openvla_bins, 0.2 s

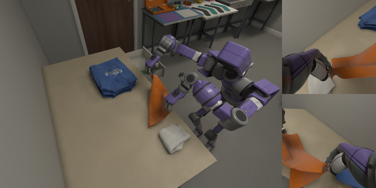R 74 -141 1115, 1 67 74, -88 36 -32, 0, tips 15 41 123, 22 55 125, 4 56 125, -12 49 122. L 174 76 983, 0 68 73, 88 -35 33, 0, tips 16 -43 122, 21 -59 125, 4 -56 124, -13 -54 122. Base. Camera 1697, 2 -69 -73

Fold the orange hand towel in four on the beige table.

132 126 118 128 129 127 0 128 128 128 128 128 128 128 128 128 128 128 128 136 124 112 130 129 127 0 128 128 128 128 128 128 128 128 128 128 128 128 128 128 128
